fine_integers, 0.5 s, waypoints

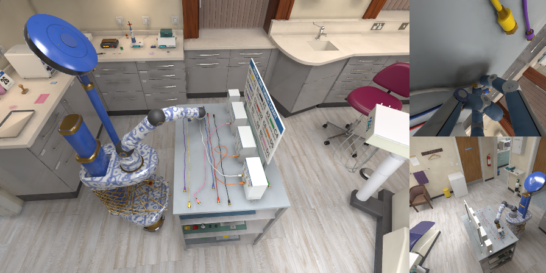R 548 356 909, 1 71 -70, -1 70 71, 20, tips 0 28 101, 12 6 146, -12 5 146. Base. Camera 489 -797 1968, 6 65 -75, 100 -7 2
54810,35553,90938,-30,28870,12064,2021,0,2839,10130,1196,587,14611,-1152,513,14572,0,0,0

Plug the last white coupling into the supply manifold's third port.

54850,35421,90705,-27,28937,11944,481,0,2839,10224,463,-119,14233,-375,30,14191,-10,0,3
